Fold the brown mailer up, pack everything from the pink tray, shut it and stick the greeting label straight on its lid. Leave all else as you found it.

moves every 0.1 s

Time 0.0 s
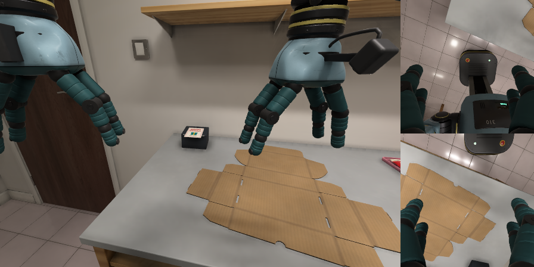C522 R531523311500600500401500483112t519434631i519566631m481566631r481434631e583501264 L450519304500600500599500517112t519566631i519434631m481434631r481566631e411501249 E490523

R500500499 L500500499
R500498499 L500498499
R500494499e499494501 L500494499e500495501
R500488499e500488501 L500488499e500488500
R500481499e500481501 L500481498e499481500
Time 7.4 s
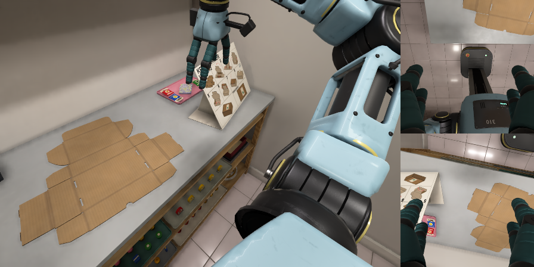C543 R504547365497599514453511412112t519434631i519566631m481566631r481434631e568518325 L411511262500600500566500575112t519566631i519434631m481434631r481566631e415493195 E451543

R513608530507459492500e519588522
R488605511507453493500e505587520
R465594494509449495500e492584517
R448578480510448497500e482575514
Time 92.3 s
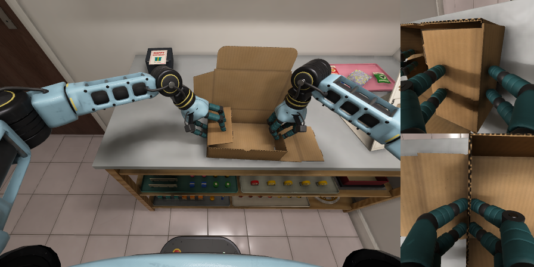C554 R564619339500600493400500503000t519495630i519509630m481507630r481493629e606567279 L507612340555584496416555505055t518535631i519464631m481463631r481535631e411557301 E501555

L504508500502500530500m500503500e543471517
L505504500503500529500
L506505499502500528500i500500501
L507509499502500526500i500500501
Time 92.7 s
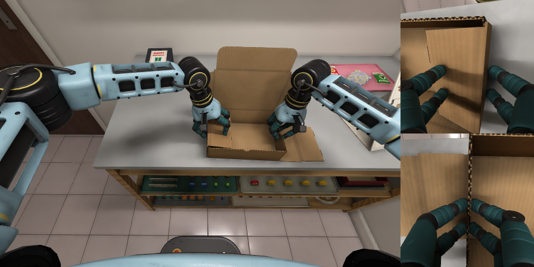C554 R564619339500600493400500503000t519495630i519509630m481508630r481493629e606567279 L508615340525597498403525506054t518535631i519465631m481465630r481535631e425549306 E501555

L506511499502500521500m500501501
Lm500500501
hold
L499501500500500502500
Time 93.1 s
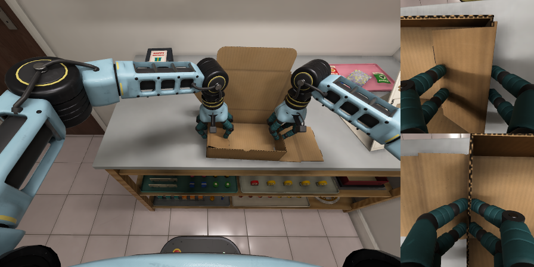C554 R564619339499600493400500503000t519495630i519509630m481508630r481493629e606567279 L509617340511599499401511506054t518535631i519465631m481466631r481535631e435547308 E501555

Lm500499500
hold
Lm500499500
L499501499t500494500m500500501r500494500
L498503499500500501500t500488500m500501500r500488500
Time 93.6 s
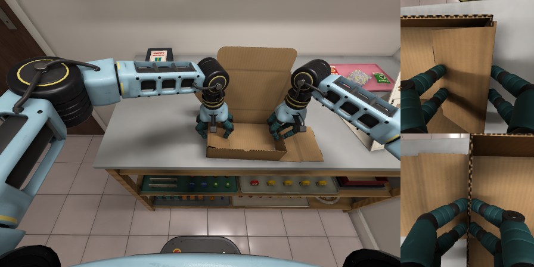C554 R564619339499600493400500503000t519495630i519509630m481508630r481493629e606567279 L509617340510599499401510506054t518534631i519465631m481465631r481535631e436547308 E501555

L497505499500500502500t500497500i500502500m500502500r500498500
L496507499500500503500t500497499i500512498m500511498r500494499
L497508499m500512498r500495499
L495508499500499503500t500496499i500513498m500513498r500493499
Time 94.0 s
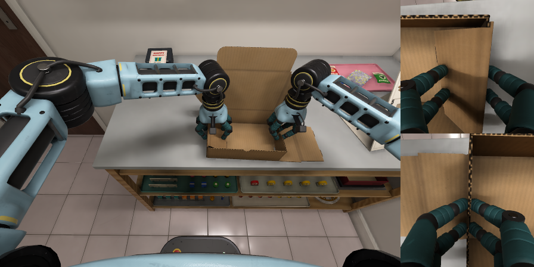C554 R564619339499600493400500503000t519495630i519509630m481508630r481493629e606567279 L508619340508600499401508506045t518530631i519469631m481469631r481530631e436547308 E501555

L495507499500499503500i500508499m500508499
R499503499 L495507499500500503500t500497499i500505499r500494499
R500501499 L496506500500500503500t500498500i500504499
R500500499 L497506500500500503500
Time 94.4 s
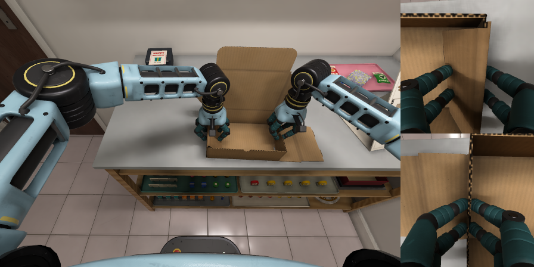C554 R564619339499600493400500503000t519495630i519509630m481508630r481493629e606567279 L507621340504600500400504506036t518526630i519474630m481474630r481525630e437548307 E501555

R500499499 L498506499500500503500
L498506499500500503500t500496499i500507499m500507499r500495499
R499499499 L498506499501500503500t500495500r500495500
Lm500506500r500495500
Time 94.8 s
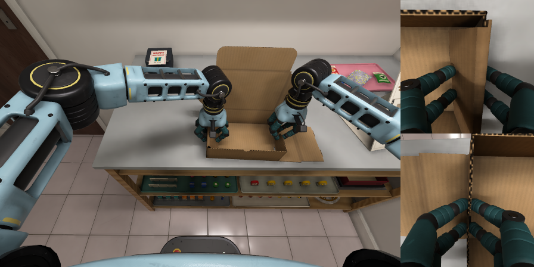C554 R564619339500600493400500503000t520495630i519510630m481508630r481493630e606567278 L506623339501600500400501506028t518523630i519479629m481479629r481522630e439548307 E501555

Lt500496500i500506499m500506499r500493499
Lt500494499i500507499m500508499r500491498
L499499499t500493498i500508498m500508498r500489497
Lt500493498i500509498m500509498r500488497
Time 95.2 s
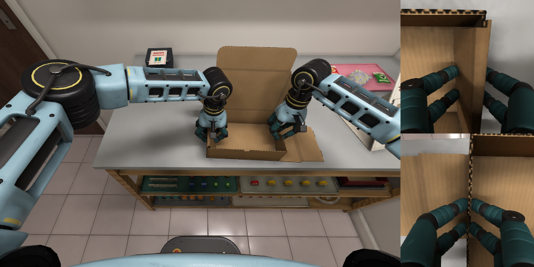C554 R564619338500600493400500503000t520495630i519510630m481508630r481493630e606567278 L506623339500600500400500506022t518520630i519482629m481482629r481520630e439548307 E501555

Lt500492498i500510498m500510497r500487496
Li500511497m500512496r500487496
Lt500492497i500512496m500513495r500486495
Lt500491497i500513495m500514495r500485494
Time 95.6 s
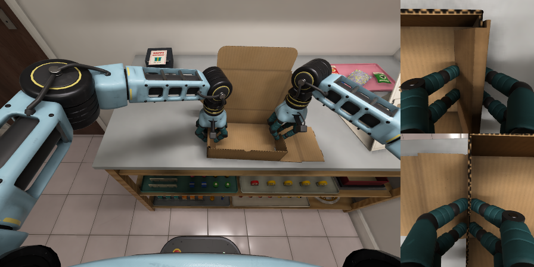C554 R564619338500600493400500503000t520495630i519510630m481508630r481493630e606567278 L506623339500600500400500506019t518519630i519483629m481483629r481519630e439548307 E501555

Lm500513495
Lt500495499i500507498m500508498r500490497
Lt500497499i500503499m500504499r500494498
Lt501500500i500499500m500501500r500498499
L499501499i500498501m500499500r500499500
R499500500 L499503499t500501500i500498501m500498500r500499500
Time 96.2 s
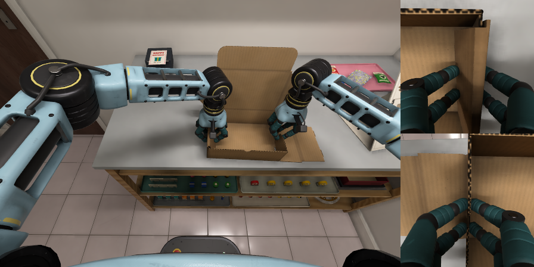C554 R564619338500600493400500503000t520496630i519510630m481508630r481493630e606567278 L506623339500600500400500506022t519520630i519482630m481482630r481520630e439548307 E501555

Lr500500501
Lt500501500i500498500m500498500r500501500
Li500498500r500501500
Lt500501501m500499501
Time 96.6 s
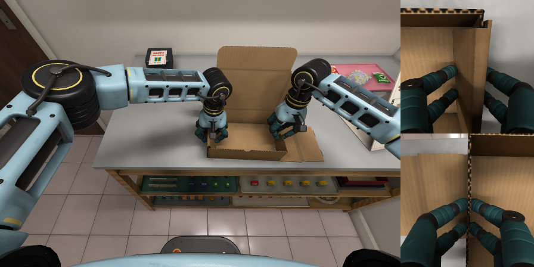C554 R564619339500600493400500503000t520496630i519510630m481508630r481493630e606567278 L506624339500600500400500506025t519521630i519479630m481480630r481521630e439548307 E501555

Lm500499501
Lr500501500
Rt499499500i500492497m500498499r500501500 L499500499
Rt499487504i500504502m500510503r500489504
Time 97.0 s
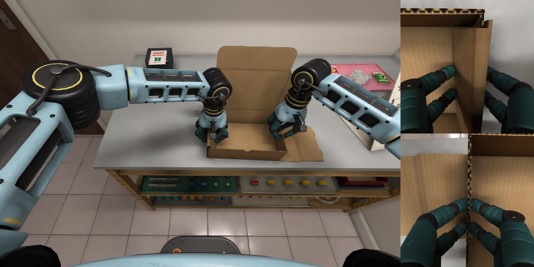C554 R564619339500600493400500503000t520495630i519510630m481508630r481493630e606567278 L506624339500600500400500506027t519522631i519478630m481478631r481522631e439548307 E501555

Rt499467506i500528506m500532506r500467507
Rt499451502i500547504m500549503r500451503
Rt500455497i500551498m500549497r500451497
Rt500470495m500533495
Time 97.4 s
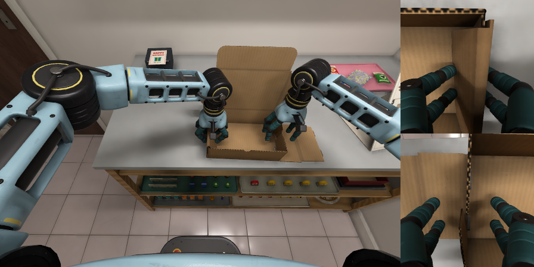C554 R564619339500600493400500503083t518448635i519547636m481549636r481451636e606567278 L506624339500600500400500506027t519522631i519478630m481478631r481522631e439548307 E501555

Rt500486496
hold
hold
R499478499t500509500i500491500m500491499r500509500 Lt500498499i500503499m500504499r500496499
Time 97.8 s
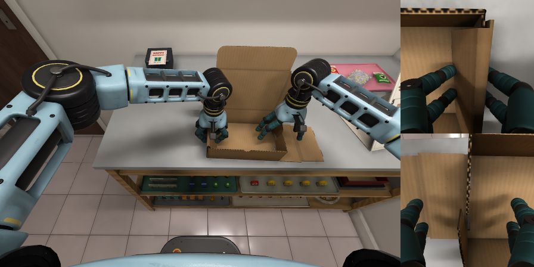C554 R564619339500600493400500503112t519434631i519565631m481566632r481434631e606567278 L506624339500600500400500506027t519522631i519478630m481478631r481522631e439548307 E501555

R498459498501498501500t500512500i500488500m500488499r500512500 Lt500490496i500516495m500517494r500484495
R494455497505487507500t500511500i500489500r500512500 L498500499500500499500t500481492i500529487m500530486r500471487
R489465495508473513500t500510499i500490499m500490499r500511499 L497499499500500498500t500476488i500535480m500536479r500464480
R485476495511463517500t500504500i500495501m500494501r500506501 L497499499500500497500t500478489i500533481m500533480
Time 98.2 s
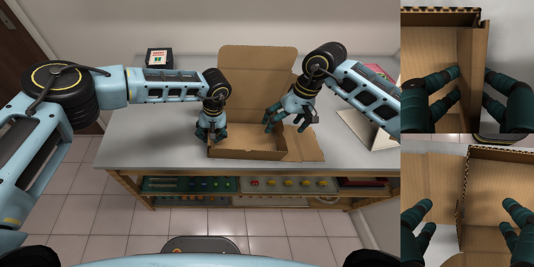C554 R562607338494600497401494490088t519448631i519553631m481553631r481448631e608563277 L506624339501600500400501506010t519514628i519488628m481488628r481514628e438548307 E501555

R483481495512458519500t500514501i500479501m500479501r500521501 L497499499500500497500t500483492i500527485m500527484r500471483
R482483495513457520500t500504500i500495500m500494500r500505500 L497499499500500497500i500522487m500523486
R481485495514457520500t500513500i500482499m500481499r500519499 L496499500500500496500t500487494
R478491497517457519500t500495499i500507499m500507499r500493499 L496499500
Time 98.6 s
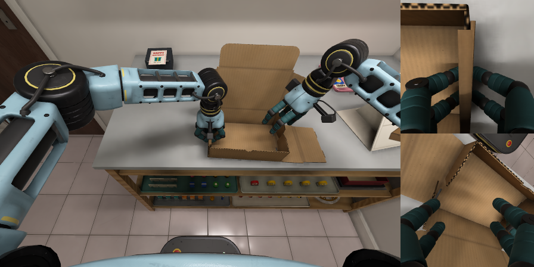C554 R556601337471596503421478442066t519458632i519540632m481540632r481461632e612563272 L505624339504600500400504506003t519511627i519491627m481491627r481510627e436548307 E501555

R475499498520458517500 L496499499500500497500
R472504500523459517500i500510499 L497499499500500497500
R471507500524460516500 L497499499500500497500
R468508501523462516500m500502500 L498499499500500497500
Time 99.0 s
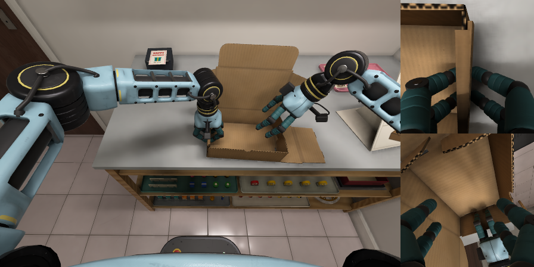C554 R547601337451587506463485408078t519452631i519547631m481547631r481454631e613565269 L504624339507600500400507506003t519511627i519491627m481491627r481510627e433549307 E501555

R464509501520467515500 L498499499
R455512502514478512500
R445514502508489509500
R439515502503496506500
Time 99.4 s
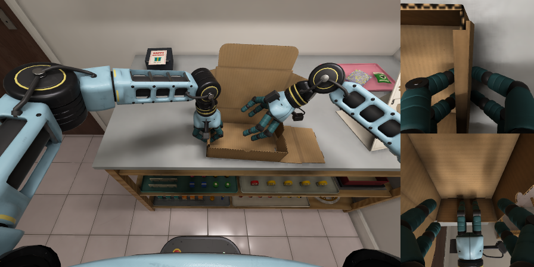C554 R533605338437578504493500400079t519452631i519547631m481548631r481453631e609571272 L504624339509600500401509506003t519510626i519491627m481490627r481510627e432549307 E501555

R439514502
R456510501
R475505500
Li500523486m500525485
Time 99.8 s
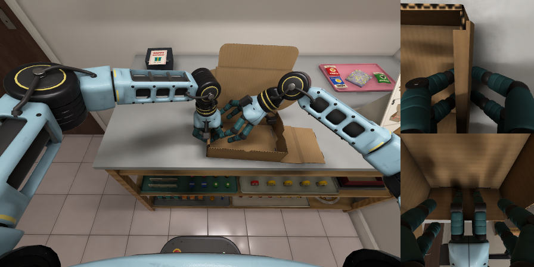C554 R517609339435576503494500400079t519452631i519547631m481548631r481453631e602576278 L504624339509600500401509506003t519510626i519491627m481490627r481510627e433549307 E501555

hold
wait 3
L499499499
L498499499
hold
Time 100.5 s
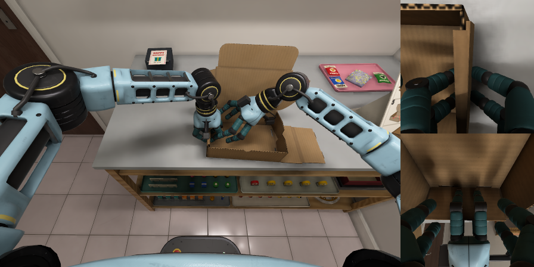C554 R517609339435576504494500400079t519452631i519547631m481548631r481453631e601576278 L504624339509600500401509506003t519510626i519491627m481490628r481510627e432549307 E501555

L498499499
hold
Lt500488495m500525484
hold
hold
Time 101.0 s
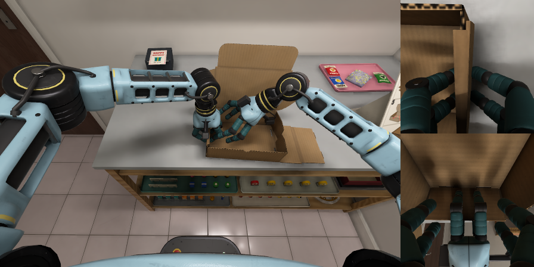C554 R517609339435576504494500400079t519452631i519547631m481548631r481453631e601576278 L504624339509600500401509506004t519511627i519491627m481490628r481510627e432549307 E501555

R492499500 Lt500493498i500517491m500519490r500481490
R486499500 Lt500496499i500512494m500514493r500486493
R481499500500501500500 Lt500499500i500509496m500510495r500489495
R481499499 Lt500500501i500506497m500508496r500492496
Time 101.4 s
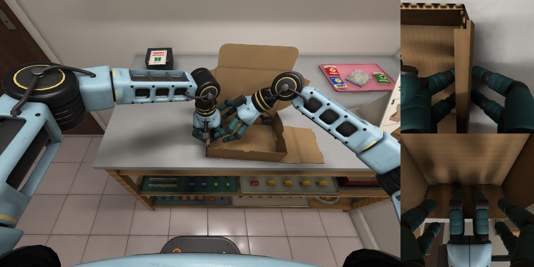C554 R513609339435576504494500400079t519452631i519547631m481548631r481453631e599577280 L504624339509600500401509506005t519512628i519491627m481490628r481510627e432549307 E501555

R483502499 Lt500501501i500504498m500506497r500494497
R486505499 Lt500501501i500503499m500505498r500495498
R491509499 Li500501499m500503498r500496498
R495511499 Lm500503499r500497499
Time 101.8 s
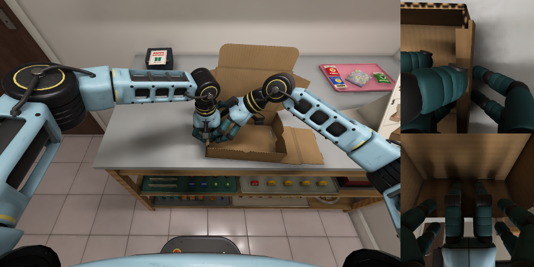C554 R509610339435576504493500400079t519452631i519547631m481548631r481453631e597578282 L504624339509600500401509506007t519513629i519490628m481489628r481511628e432549307 E501555

R498511499 Lt500501500i500501500m500502499
R499511499 Li500501500r500498499
R499511499 Lt500495499i500506499m500507498r500493498
R499513499r500499500
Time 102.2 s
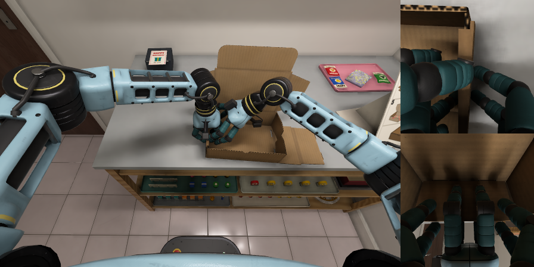C554 R508613340434575504493500400079t519452631i519547631m481548631r481453631e596579282 L504624340509600500401509506008t519513629i519490628m481489628r481512628e432549307 E501555

R499514499
Rr500499500
Rm500499501 Lm500507497
hold
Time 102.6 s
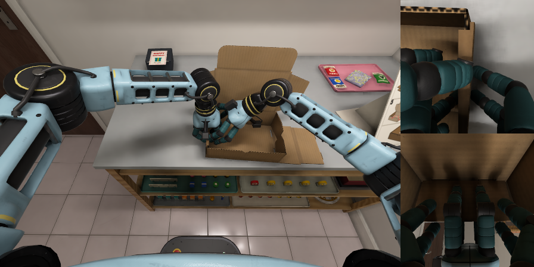C554 R508613340433574504493500400079t519452631i519547631m481548630r481453631e596580282 L504624340509600500401509506006t519512629i519490629m481489629r481511628e432549308 E501555

hold
hold
Lt500498499i500504498m500505498r500496498
R500513499 Lt500499500i500501500m500501500r500499500
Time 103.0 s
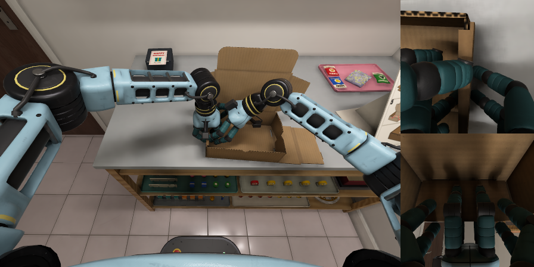C554 R508613340432574504493500400079t519452631i519547631m481548630r481453631e596580282 L504624340509600500401509506006t519513629i519490629m481489629r481511628e432549308 E501555

Lt500502500i500498500m500498500r500502500
Rm500498502 Lt500504500i500496500m500496500r500504500
Rr500499501 Lt500504500i500496500m500496500r500504500
hold
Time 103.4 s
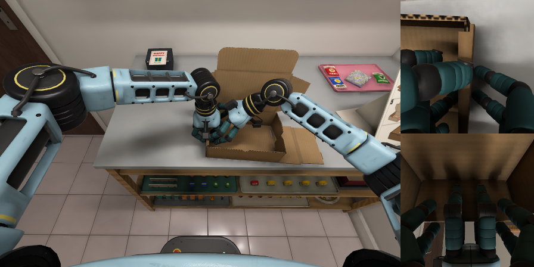C554 R508613340432574504493500400079t519452631i519547631m481548631r481453631e596580282 L504624340509600500401509506014t519516629i519486629m481485629r481515629e432549308 E501555

Lt500503501i500495501m500496501r500503501
Rr500498501 Lt500503501i500494501m500495501r500504501
Lt500504501i500494502r500505502
Lm500496502
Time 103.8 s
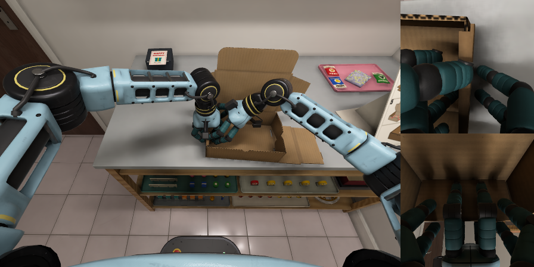C554 R508613340432574504493500400079t519452631i519547631m481548631r481453631e596580282 L504624340509600500401509506023t519520630i519481630m481481630r481519630e432549308 E501555

Li500497501m500497501
Lr500502501
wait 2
Rm500498501
hold
L500500502
L500501502
hold
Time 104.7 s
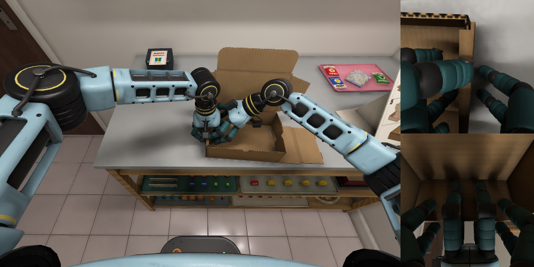C554 R508613340432573504493500400079t519452631i519547631m481548631r481453631e596580282 L504624341509600500401509506026t519521631i519479631m481479631r481521631e433549308 E501555

hold
hold
R500509499
R500505499500501497500m500497501
R500500498
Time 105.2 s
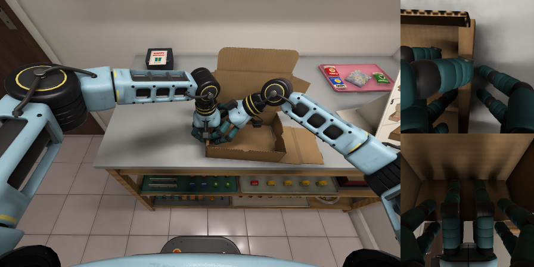C554 R508613340433574504493500400079t519452631i519547631m481548631r481453631e596580282 L504624341509600500401509506026t519521631i519479631m481479631r481521631e433549308 E501555

R500496498r500498500
R501496498
R502497498
R502500498m500501499r500500499
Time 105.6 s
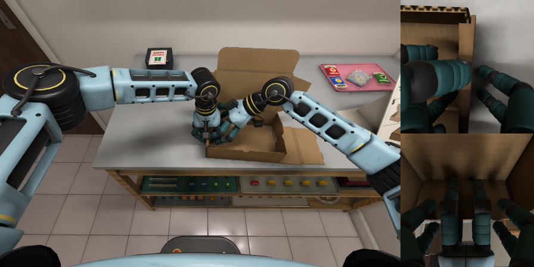C554 R509612339434575505492500400079t519452631i519547631m481545632r481451631e597579281 L504624340509600500401509506026t519521631i519479631m481479631r481521631e432549307 E501555

R501504498m500502499r500501499
R500507499r500501500
R499509499r500501500
R499511499m500501500
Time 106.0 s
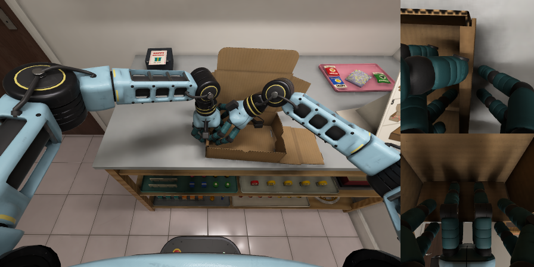C554 R509613339434575505493500400079t519452631i519547631m481547631r481452631e597579281 L504624340509600500401509506026t519521631i519479631m481479631r481521631e432549307 E501555

R499513499
hold
R498507500500501499500
L499499499
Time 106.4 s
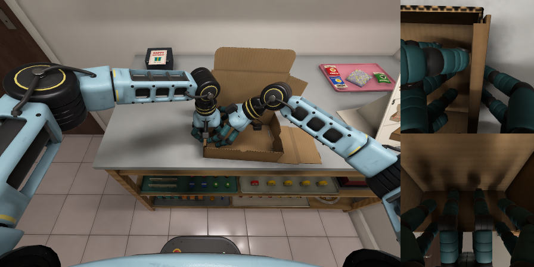C554 R509616339434575505492500400079t519452631i519547631m481548631r481452631e597580280 L504624340509600500401509506027t519522631i519479631m481479631r481522631e432549307 E501555

L499499498500500500500
hold
Lt500499500
Lt500499501
R499495499m500499500
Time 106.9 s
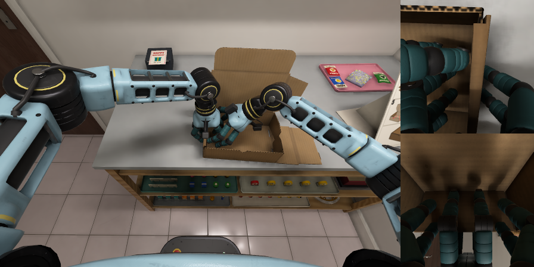C554 R509616339434575505492500400079t519452631i519547631m481548631r481452631e597580280 L503624340509600500401509506027t519522631i519479631m481479631r481522631e432549307 E501555

R499487499
R498483499
R495486500
R493492500 Lt500499499
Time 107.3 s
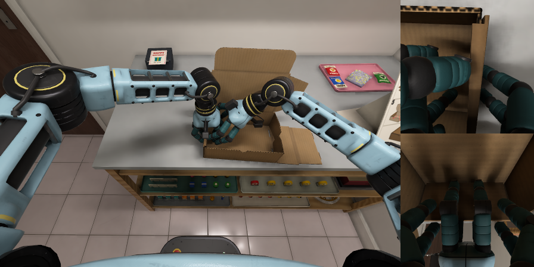C554 R508611339434575506492500400079t519452631i519547631m481547631r481452631e597579281 L504624340509600500401509506027t519522632i519479631m481479631r481522631e432549307 E501555

R492496500
R493500499
R496504499
R498507499500501500500
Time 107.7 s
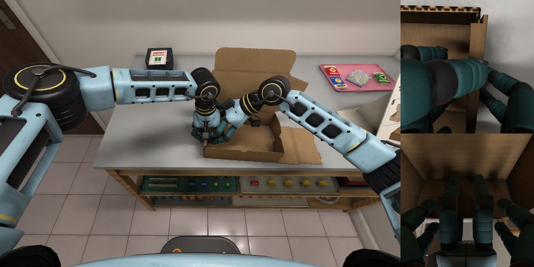C554 R506611339435575506492500400079t519452631i519547631m481547631r481452631e596579282 L504624340509600500401509506026t519521631i519479631m481479631r481522631e432549307 E501555

R499509499 Lt500501500
R499510499
R499512499
R499513499
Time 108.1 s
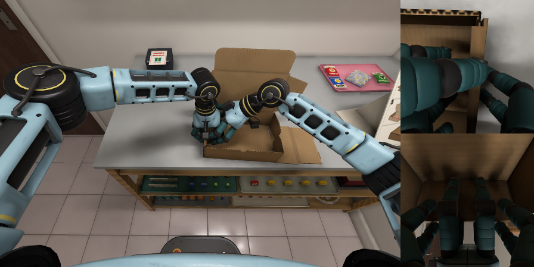C554 R506613340433574506491500400079t519452631i519547631m481547630r481452631e595580282 L504624340509600500401509506027t519522631i519479631m481479631r481522631e432549308 E501555

Rm500500501
hold
Rr500501501
hold
Rm500500502
Lt500495500i500504500m500505500r500494500
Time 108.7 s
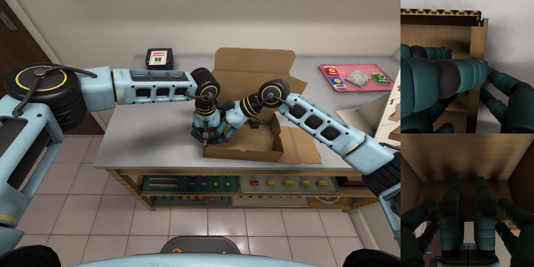C554 R506613340432574506491500400079t519452631i519547631m481548630r481452631e596580282 L504624340509600500401509506027t519522631i519479631m481479631r481522631e432549308 E501555

R498513499 L498500501
L496500501500501500500t500498500i500504500r500494500
R497513499 L495500500t500501499i500504500m500505500r500500499
R496513499 L494500500500502500500t500502500i500504500m500505500
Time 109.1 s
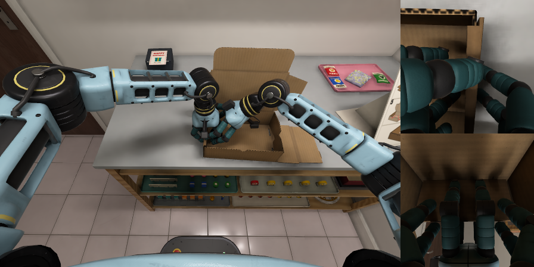C554 R506613340432573506491500400079t519452631i519547631m481548631r481453631e595580282 L503624341509600500401509506020t519519631i519483631m481484631r481517632e432549308 E501555

L494500500i500504500m500505500
L494500501500502500500i500504500m500505500r500501500
L495500501i500504500m500505500
Rr500500501 Li500504500m500505500
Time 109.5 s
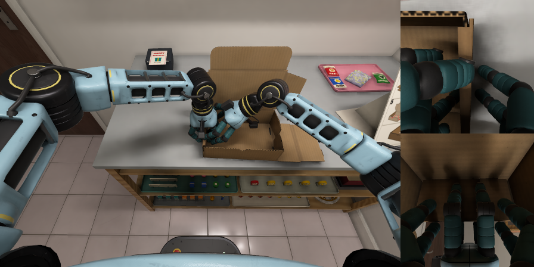C554 R505613340432573506491500400079t519452631i519547631m481548631r481453631e595580283 L501624341509600500401509508018t519521631i519487631m481488631r481519631e430549308 E501555

Li500502500m500500499
Lt500489497i500514494m500515493r500485495
Rm500499501 Lt500480491i500527484m500529482r500471486
Lt500474487i500536474m500538473r500464478
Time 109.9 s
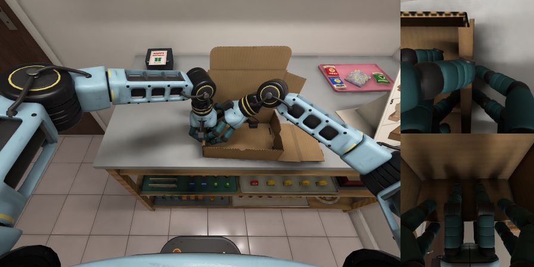C554 R505613340432573506491500400079t519452631i519547631m481548631r481453631e595580283 L501624340509600500401509509005t519512628i519491630m481491630r481512629e430549308 E501555

Lt500482490m500535474
R503504499 Lt500484492i500533476
R510488498
R523476497500499497500
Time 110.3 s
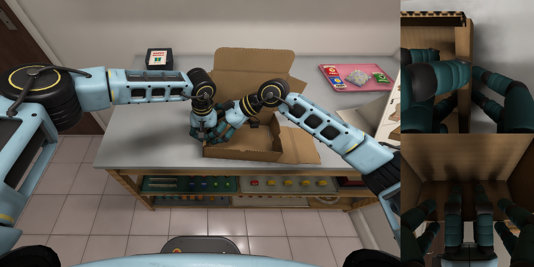C554 R507612340433574506491499400079t519452631i519547631m481547632r481452631e596580282 L501624340509600500401509508003t519511628i519492630m481492630r481511628e430549307 E501555

R538467497 Lr500471481
R551469494500498499500m500500499
R559474494500498499500r500500499
R561479494500498499500 L495499495
